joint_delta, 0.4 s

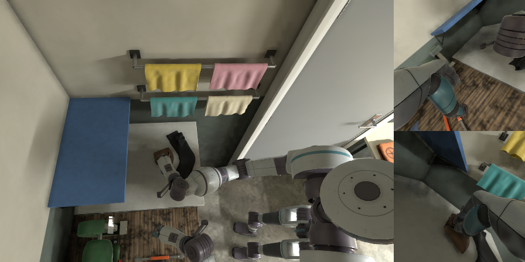R joints 42 12 -29 100 -47 -103 67, 744 -247 960, 27 -45 -85, 43 -74 52, 0, tips 21 49 154, 32 64 155, 6 60 154. L joints 63 47 -50 127 37 -86 52, 627 133 1041, 6 -1 -100, -98 16 -6, 62, tips 21 -17 153, 30 -99 154, 6 -99 154. Torso joints 524. Base. Camera 587 229 2227, -1 -49 -87, -99 -13 8

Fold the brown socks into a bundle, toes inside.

R496496504500506500502500t504529488i496479490m501492496 L500500500500500500500499t500500500i500500500m500500500 B500500500
